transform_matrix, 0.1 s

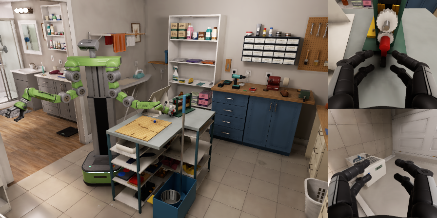R 547 -554 193, 56 -43 -71, 56 -43 71, 53, tips 19 -34 146, 18 35 146, -18 35 146, -18 -34 146. L 84 757 56, -65 51 -56, 61 79 1, 37, tips 19 27 146, 18 -27 147, -18 -26 147, -18 27 147. Base. Camera 2200 646 896, -94 2 -35, 2 100 1
right matrix: 0.606 0.561 0.564 0.547 0.796 -0.427 -0.430 -0.554 -0.001 0.709 -0.705 0.193; gripper: 0.053; thumb: 0.019 -0.034 0.146; index: 0.018 0.035 0.146; middle: -0.018 0.035 0.146; ring: -0.018 -0.034 0.146
left matrix: -0.446 0.611 -0.653 0.084 0.334 0.791 0.513 0.757 0.830 0.011 -0.557 0.056; gripper: 0.037; thumb: 0.019 0.027 0.146; index: 0.018 -0.027 0.147; middle: -0.018 -0.026 0.147; ring: -0.018 0.027 0.147
base: 0.000 0.000 0.000

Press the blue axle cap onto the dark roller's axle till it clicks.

left matrix: -0.633 0.381 -0.674 0.100 0.252 0.925 0.285 0.740 0.732 0.011 -0.681 0.065; gripper: 0.036; thumb: 0.018 0.026 0.146; index: 0.018 -0.026 0.147; middle: -0.018 -0.025 0.147; ring: -0.018 0.026 0.146
